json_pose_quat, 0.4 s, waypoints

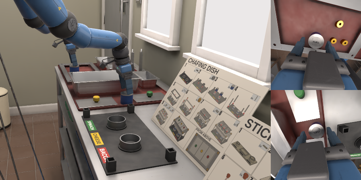R 570 102 75, 20 0 -98, 1 -100 0, 74. L 408 654 75, 20 0 -98, 1 -100 0, 74. Base. Camera 174 -1070 490, 33 89 -32, 94 -34 4
{"right": {"position": [0.570, 0.102, 0.075], "rotation": [0.002, -0.995, -0.005, -0.100], "gripper": 0.074}, "left": {"position": [0.408, 0.654, 0.075], "rotation": [0.000, 0.995, 0.007, 0.100], "gripper": 0.074}, "base": [0.000, 0.000, 0.000]}

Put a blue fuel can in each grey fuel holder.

{"right": {"position": [0.572, 0.099, 0.050]}, "left": {"position": [0.411, 0.653, 0.049], "rotation": [0.001, 0.995, 0.007, 0.100]}}
